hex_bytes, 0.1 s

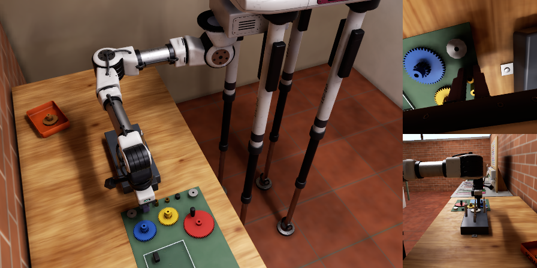R -164 978 624, 0 100 0, -39 0 92, 13. Base. Camera 1850, 1 73 69, 100 -1 0

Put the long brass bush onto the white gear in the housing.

800800800800800800FFF800800800
